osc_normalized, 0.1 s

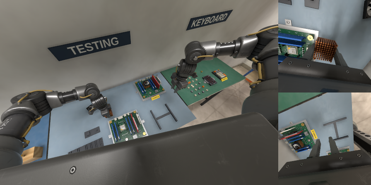R 442 -338 268, 0 0 -100, -99 -13 0, 28. L 436 177 93, 1 0 -100, 99 16 1, 58. Base. Camera 119 -13 813, 53 -11 -84, -20 -98 0

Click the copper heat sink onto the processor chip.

[0.000, 0.000, 0.000, 0.000, 0.000, 0.000, 0.48, -0.119, -0.095, 0.012, 0.002, 0.003, 0.013, 0.13, 0.000, 0.000, 0.000]
